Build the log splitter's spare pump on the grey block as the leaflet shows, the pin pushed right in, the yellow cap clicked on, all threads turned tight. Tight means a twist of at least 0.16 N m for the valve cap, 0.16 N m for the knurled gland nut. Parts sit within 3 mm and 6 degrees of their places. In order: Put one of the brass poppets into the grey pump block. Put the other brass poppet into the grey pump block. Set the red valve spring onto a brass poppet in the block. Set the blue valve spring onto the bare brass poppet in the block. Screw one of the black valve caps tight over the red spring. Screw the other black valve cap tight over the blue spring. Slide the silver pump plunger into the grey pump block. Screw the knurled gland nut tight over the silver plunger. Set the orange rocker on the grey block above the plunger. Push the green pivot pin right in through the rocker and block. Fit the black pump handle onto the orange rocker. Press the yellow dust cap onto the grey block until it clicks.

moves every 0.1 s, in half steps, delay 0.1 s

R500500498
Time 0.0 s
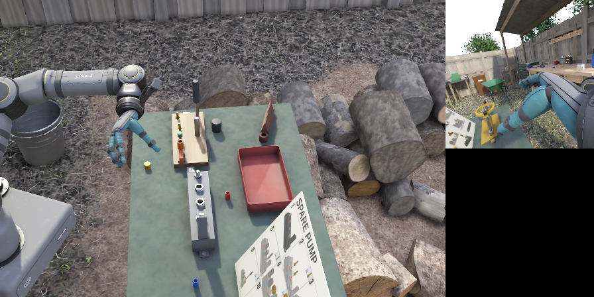C543 R453712473552545427431473433081t513490603i520589604m505590605e368707518

hold
Ri501500500
Rm501500500
Ri502500500m502500500
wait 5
R502494496
R502482496e500482500
R500464496e500464500
R500444498e500448500
R500434498e502442498
R502436498e502444498
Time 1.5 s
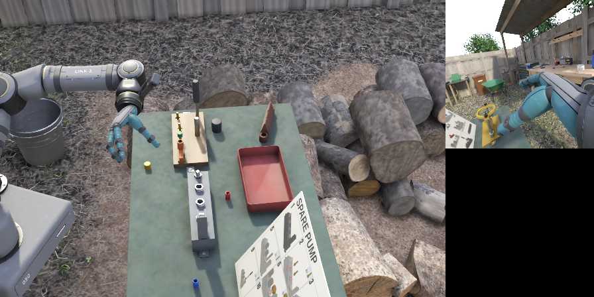C543 R453707473552545427431473433081t513490603i520589604m505590605e368703518

R502442498e502446500
R500444498e500446500
R500446498e500446500
R500456496e498450502
R502472496e500462502
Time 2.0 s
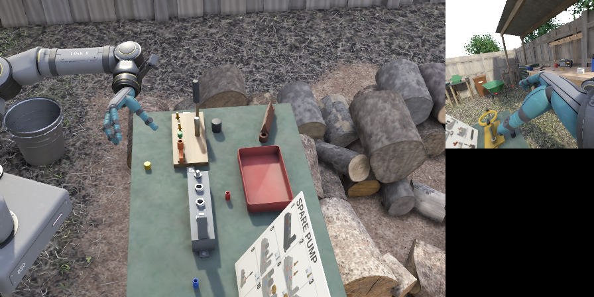C543 R453695473552545427430473433081t513490603i520589604m505590605e368691518

hold
R500496498
hold
hold
hold
hold
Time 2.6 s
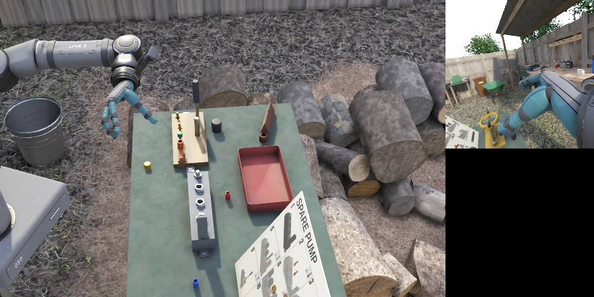C543 R453691473552545427431473433081t513490603i520589604m505590605e368686518

B502505506
B507516520
B512529537
B516541551
B518550562
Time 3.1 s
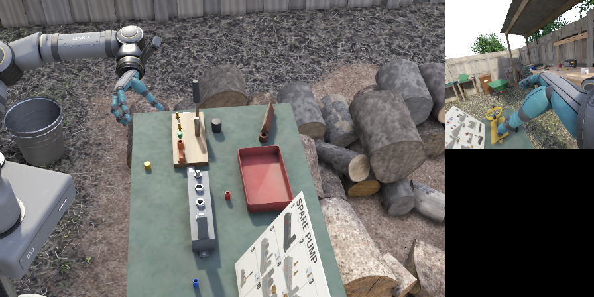C543 R458691488558545431436473428081t513490603i520589604m505590605e369686524

B520556569
B521558572
B521557570
B519551563
B516542552
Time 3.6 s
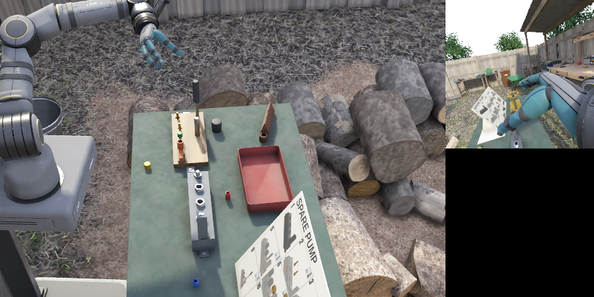C543 R468691541573545448455473415081t513490603i520589604m505590605e373686554

B511531539
B507518523
hold
hold
hold
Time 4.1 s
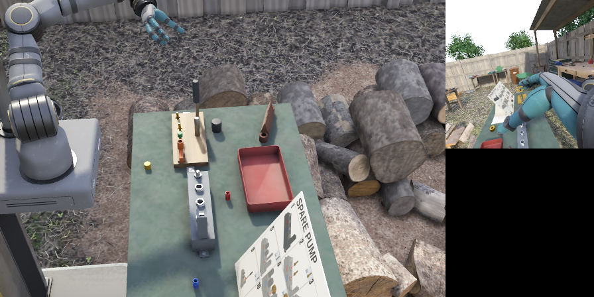C543 R468691562577545455464473411081t513490603i520589604m505590605e371686568

hold
hold
hold
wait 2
R503500497503498503500
R509500495508492507500
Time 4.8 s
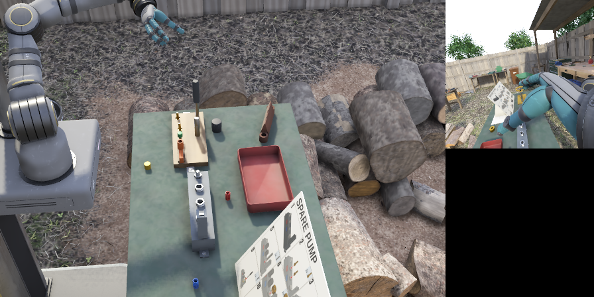C543 R468691562577545455464473411081t513490603i520589604m505590605e372686568

R516500493514486512500
R521500491519478518500e494468478
R527500492525472523500e493460469
R533502494532464528500e492450460
R538506498539456531500e495440448
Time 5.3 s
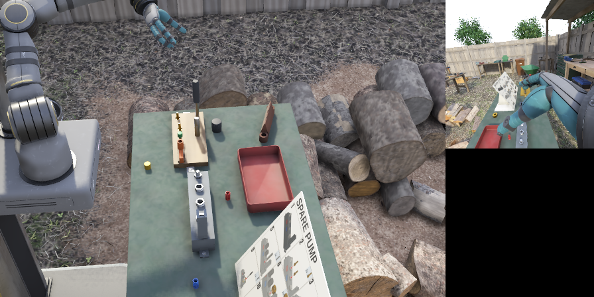C543 R471692561576558471478481404081t513490603i520589604m505590605e371681565

R542510502544446531500e496432436
R545512505549440528500e501428423
R547518512553434528500e510426411
R537530530558430528500e519428400
R521546556564424528500e527432390
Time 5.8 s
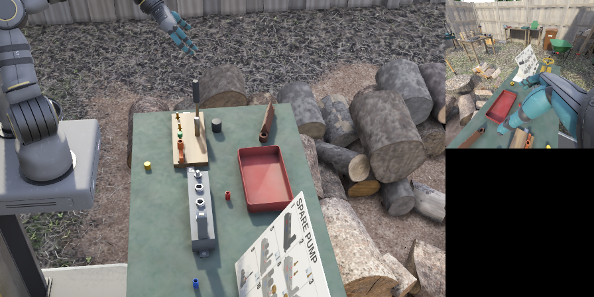C543 R479695565562575522519513403081t513490603i520589604m505590605e371668552

R499558582570420528500e538438384
R483566595573422527500e554448382
R472570601576428524500e571460382
R467576599573440521500
R463586593570452520500
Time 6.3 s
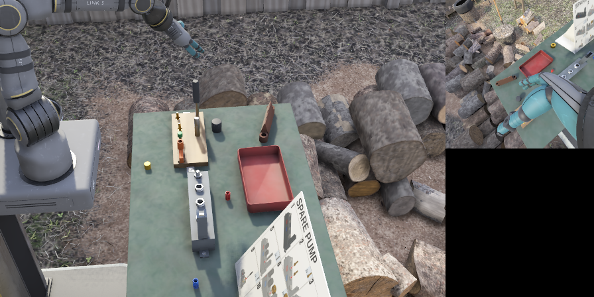C543 R477707584520556581556561444081t513490603i520589604m505590605e379655528

R456606582560466516500e622506411
R449638568540478508500e626520434
R438668546513488494500e622532459
R419696519486494488500e617542482
R405702490462496482500e607548502
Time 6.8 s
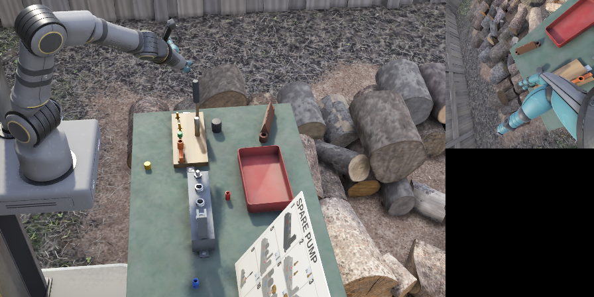C543 R466732600498528596561576479081t513490603i520589604m505590605e403656511

R416676468449500477500e591548515
R452624459448506468500e570542524
R489574459451512461500e553536528
R511540463457516457500e542532530
R516522466461516456500e538532528
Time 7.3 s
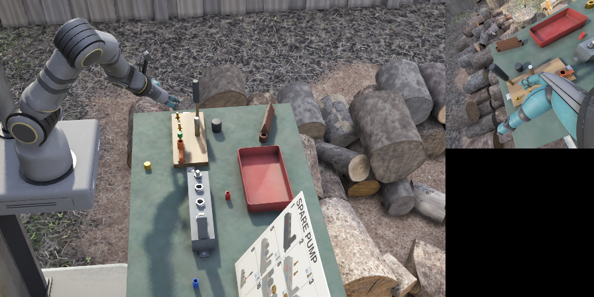C543 R455762594510556583573552456081t513490603i520589604m505590605e422666513

R514512465464514460500e534530529
R510504465467512463500e530528527
R505500467468512468500e526526526
R501498470471510471500e523526524
R500496474476508475500e518522520
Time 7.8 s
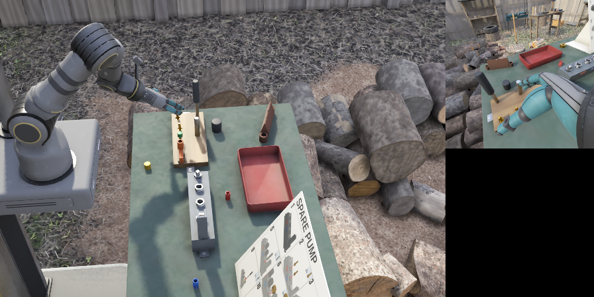C543 R458765587534568565578519440081t513490603i520589604m505590605e429672518

R498494478480506479500e515518517
R498494484484504485500e512514513
R498496488489504489500e507510509
Re504506506
hold
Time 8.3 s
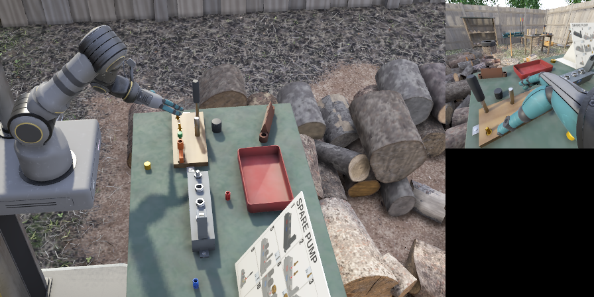C543 R458764583545571555577501436081t513490603i520589604m505590605e432675522

R501498498
hold
hold
hold
hold
R501498496
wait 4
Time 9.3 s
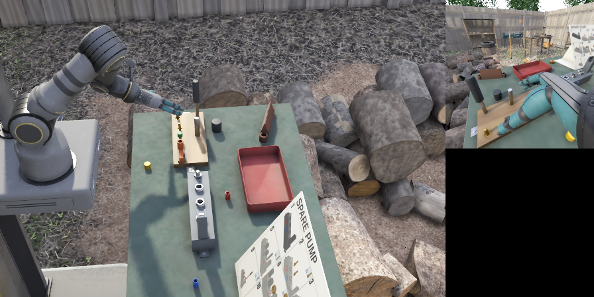C543 R458764582546570554576500435081t513490603i520589604m505590605e432675522

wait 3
R496512494491496505500t500505501i500492501m500494500
R489524489483494510500t500511501i500486501m500489500
R479534478471488518500t500512501i500487501m500488500
R474538474462486526500t500512500i500489500m500488500
R488542487455482531500t500511500i500489500m500488500
R510546508451480532500t500512500i500490500m500488500
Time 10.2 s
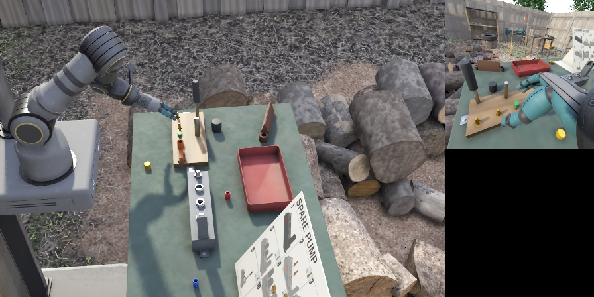C543 R454769580537581546580498440060t513502605i520574606m505577605e432676522

R532544532450480534500t500512500i500489500m500488500
R547538545450480534500t500511500i500495500m500489500
R551532549451480532500t500508500i500494500m500495500
R550530548456480530500t500503500m500496500
R539534537465484523500t500500499i500498500m500499500
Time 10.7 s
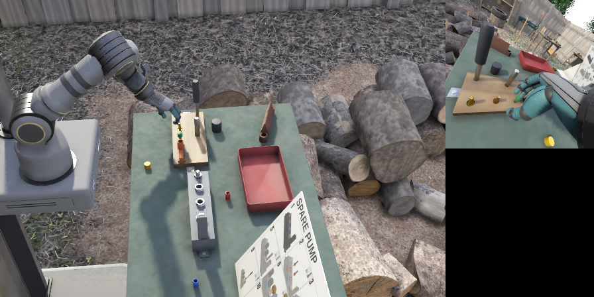C543 R459778584512598516588498452029t513518605i520561606m505560605e436682528

R525534523479490515500t500503499i500497499m500496499
R513526510488494508500t500502500i500499500m500499500
Rt500502500i500498500m500499500
Rt500502500m500499500
Rt500500501i500501500m500501500
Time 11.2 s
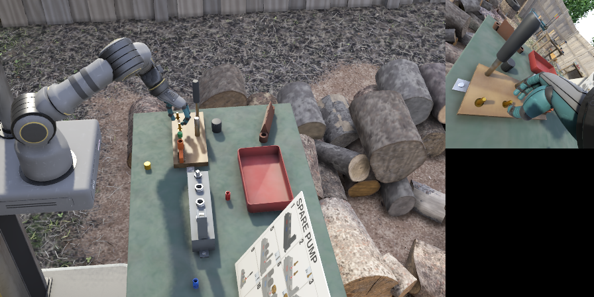C543 R464784589500600499591500458024t513521604i520557606m505557605e439691534

Rt500499500m500501500
Rt500499500
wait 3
R502508501t500505500i500494500m500495500
R502518501
R502526501i500494500m500495500
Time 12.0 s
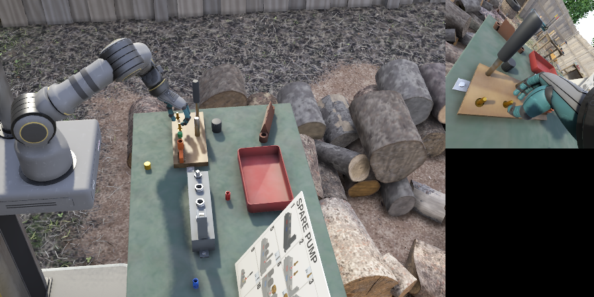C543 R464785589500600499591500459020t513523604i520555606m505556605e439691534

R503526499t500504500i500494500m500495500
Rt500504500i500494500m500495500e508518501
Rt500504500i500494500m500495500
Rt500504500i500493500m500495500
R501500498t500504500m500495500
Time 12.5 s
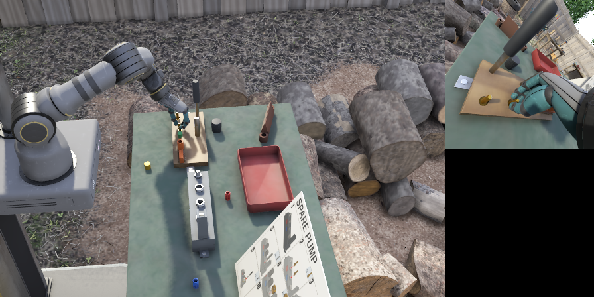C543 R465789589500600499591500459006t513529604i520546606m505548605e440695535

Rt500504500m500495500
Rt500502499i499497499m500499499
Rt500504499i499497499m500499499
Rt500504498m500499498
Rt500505499i500497499m500497499
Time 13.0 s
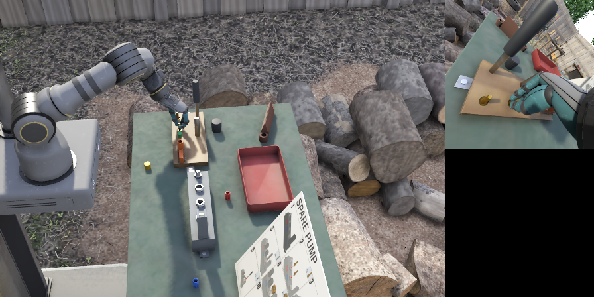C543 R465789589500600500591500459001t513531605i520542606m505546606e440695535

Rm500496499
hold
hold
R501488498
R501476498
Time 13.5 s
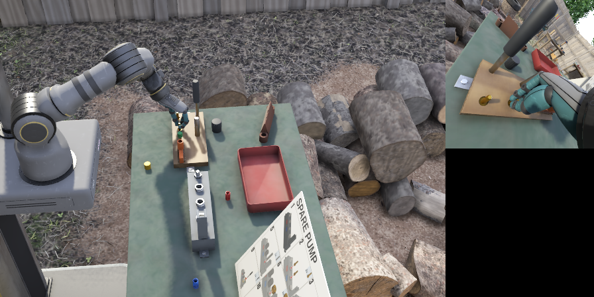C543 R465789589500600500591500459000t513531605i521541605m506545606e440695535

R501464498
R501456496
R504440484
R510424465
R517420431
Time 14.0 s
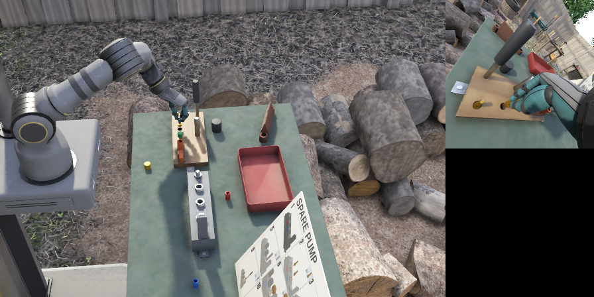C543 R465780588500600500591500459000t513531605i521541605m506545606e439690533

R524426402
R530442378500502500500
R532458368e457436398
R532472362e451444403
R533482358500500500500e445452411
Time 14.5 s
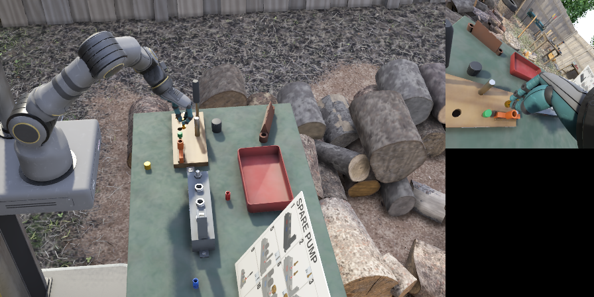C543 R470768567500600500591500458000t513531605i521541605m506545606e432675516

R533488358e443456421
R533496358e442464431
R533502358e446472442
R535508361500502500500e452480448
R534514363e464490451
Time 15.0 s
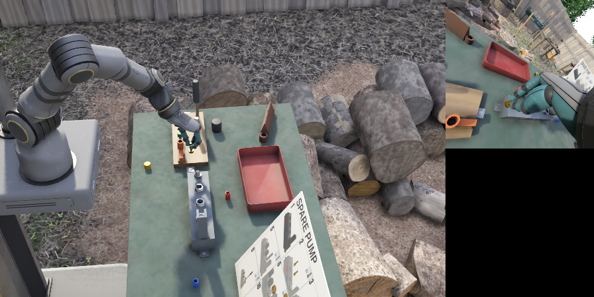C543 R477766538500600500591500458000t513531605i520541605m506545606e421667499

R532522373
R523534399
R515538435
R507530466
R503516486
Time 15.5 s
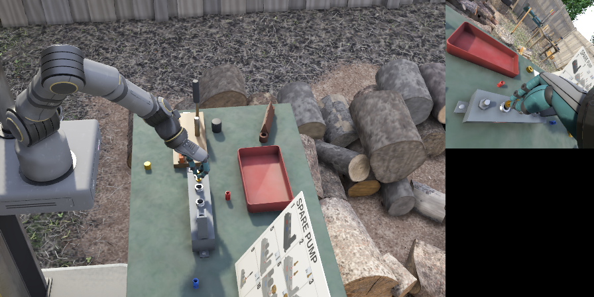C543 R482772516500600500591500458000t513531605i520541605m506545606e417667490

hold
hold
Rt501505499i499500500m499496498
hold
hold
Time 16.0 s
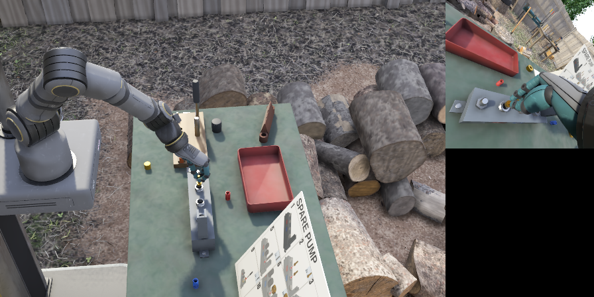C543 R483773515500600500591500458000t514532605i520541605m505545606e418668489

hold
hold
R500502500
R500504500t499504498i500498499
R499506497
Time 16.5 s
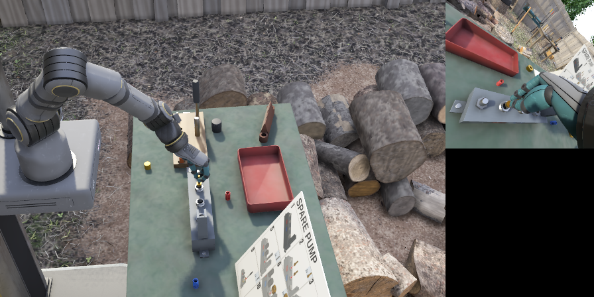C543 R483773515500600500591500458000t514532605i520542606m505545606e418668489

R499508497
R499508497
R500508500
R500508500
R500510500
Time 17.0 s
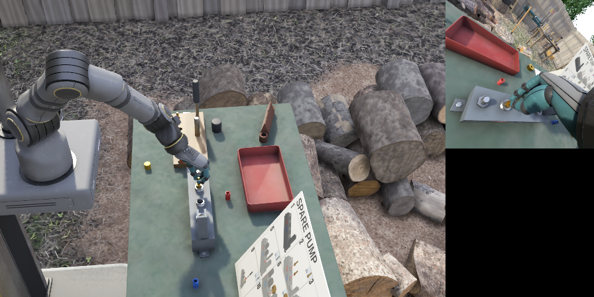C543 R482775515500600500591500458000t514532604i520541605m505545606e419669489

R500514500
R499514502
R499514502t498504499
R500514500
R500512500
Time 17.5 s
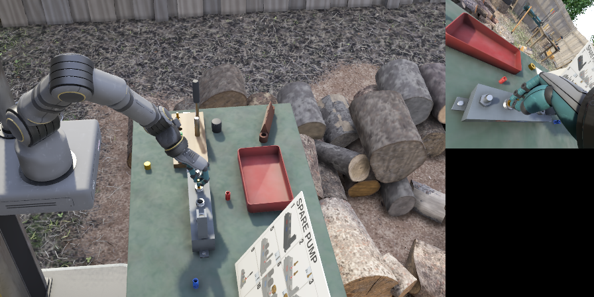C543 R482778516500600500591500458000t514532604i520541605m505545606e421671488

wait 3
Rt499503499m500497499
Rt500501500i500499500m500499500
Rt500499500i500501500m500501500
R501498498t500499500i500502500m500501500
Rt500498500i500503500m500502500
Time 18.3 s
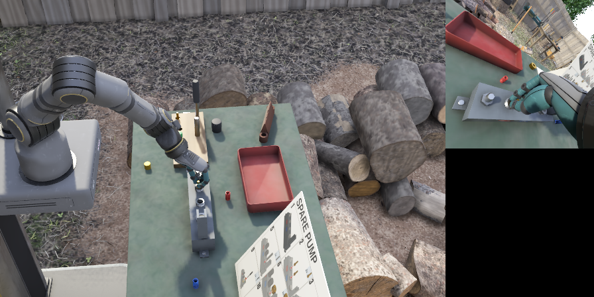C543 R482779516500600500591500458000t514531605i520541605m505546606e422672488

Rt500497500i500503500m500503500
Rt500494500i501508500m500507500
Rt499490500i500513500m500511499
Rt499493500i500512500
hold
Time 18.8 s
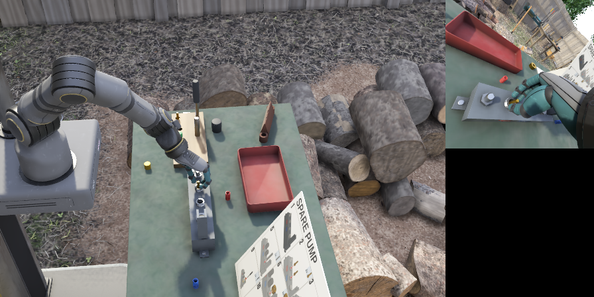C543 R482779515500600500591500458018t513523605i521552605m505555605e422672488

hold
Rm501500500
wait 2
R502496501
R502478501
R500460504503498499500
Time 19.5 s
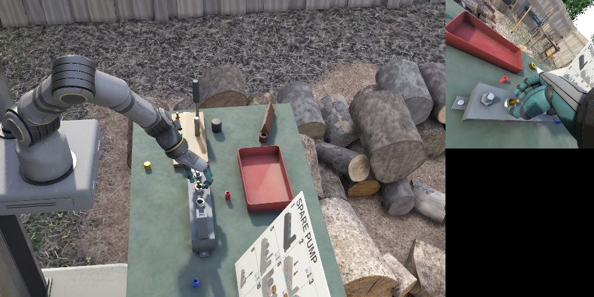C543 R482779515500600500591500458024t513521605i521557605m506558605e422672488

R492450529510498496500e461466510
R483452558521496491500
R475466589536494485500
R471480609545490479500e488500487
R468492623549488481500e514522471
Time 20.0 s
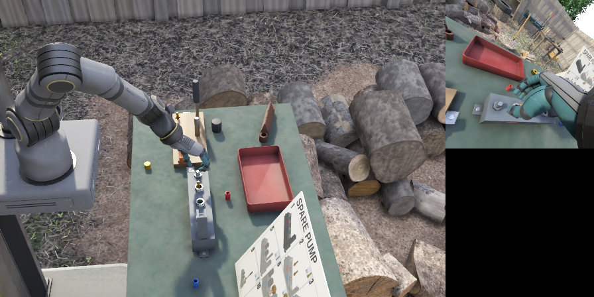C543 R480770526506599513592500460024t513521605i521557605m506558605e415666490

R467500629546488482500e538542466
R468504632538488487500e558552480
R468508632530488490500
R470510634515488495500
R470512634503488499500e574540569
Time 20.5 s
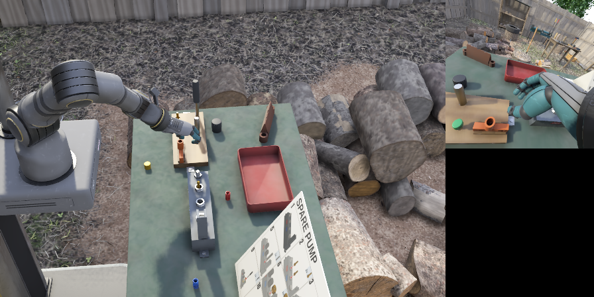C543 R473770554514590541595500468024t513521605i521557605m506558605e423673486

R471516637488488504500e568534599
R471518637475488507500e560534619
R470522639463486511500e551538641
R470524639454486512500e539548654
R470530634450488512500e526562659
